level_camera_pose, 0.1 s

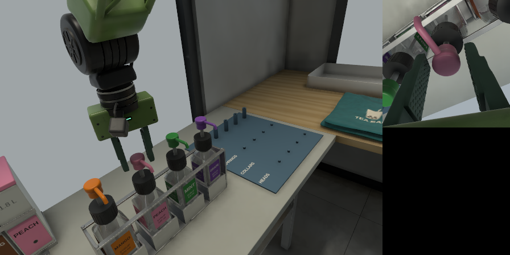R -146 278 370, 0 100 -1, -89 0 -46, 43. Base. Camera 500, -6 49 87, 99 13 0
R464570342500600499411500454043 B500500500

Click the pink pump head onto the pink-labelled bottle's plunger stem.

hold
